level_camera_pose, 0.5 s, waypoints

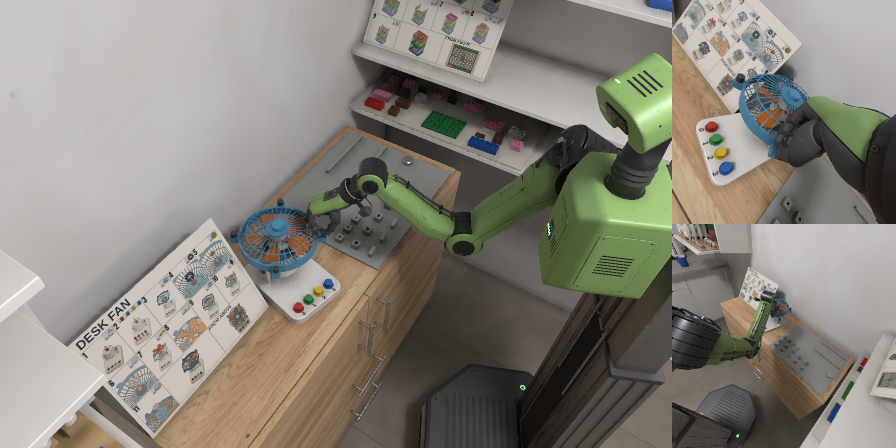R -24 1052 923, -4 100 -1, -99 -4 15, 6, tips 14 37 124, 24 57 125, 6 59 124, -11 43 55. Base. Camera 2041, 1 74 67, 100 -1 0
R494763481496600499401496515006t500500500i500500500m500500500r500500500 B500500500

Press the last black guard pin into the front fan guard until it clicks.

R495768480497600499401497515000t503523491i498488495m499487494
